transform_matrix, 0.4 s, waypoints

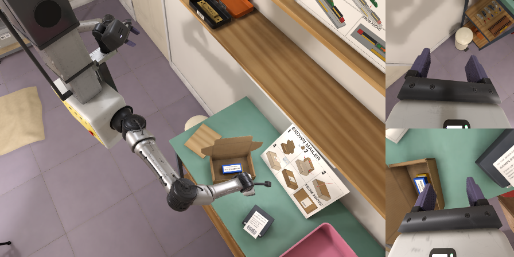R 276 -757 171, 33 -12 -94, -62 -77 -12, 66. L 498 307 323, 47 -58 -67, -86 -47 -20, 76. Base. Camera -215 -849 1594, 34 33 -88, 67 -74 -2
right matrix: 0.710 -0.624 0.326 0.276 -0.623 -0.772 -0.122 -0.757 0.328 -0.117 -0.937 0.171; gripper: 0.066
left matrix: 0.201 -0.862 0.466 0.498 -0.669 -0.468 -0.577 0.307 0.716 -0.195 -0.671 0.323; gripper: 0.076
base: 0.000 0.000 0.000

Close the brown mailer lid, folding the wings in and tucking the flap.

right matrix: 0.710 -0.624 0.326 0.275 -0.623 -0.772 -0.122 -0.758 0.328 -0.116 -0.938 0.172
left matrix: 0.202 -0.862 0.465 0.497 -0.668 -0.469 -0.578 0.307 0.716 -0.194 -0.671 0.323
base: -0.030 -0.113 0.001
